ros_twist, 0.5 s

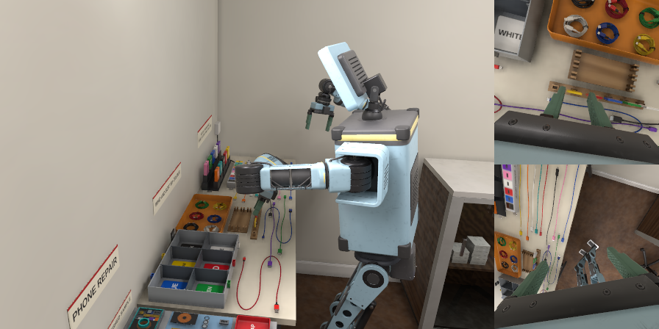R 346 -431 341, 9 15 -98, -63 -76 -17, 110. L 419 96 102, 35 13 -93, 35 -94 0, 42. Base. Camera -210 1465 872, 42 -84 -35, -89 -45 3

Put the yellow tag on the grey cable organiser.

right_twist: {linear: {x: 0.000, y: 0.000, z: 0.000}, angular: {x: 0.00, y: 0.00, z: 0.00}}
right_gripper: {position: 0.110}
left_twist: {linear: {x: 0.001, y: 0.003, z: -0.075}, angular: {x: 0.00, y: 0.00, z: 0.00}}
left_gripper: {position: 0.042}
cmd_vel: {linear: {x: 0.000, y: 0.000}, angular: {z: 0.000}}
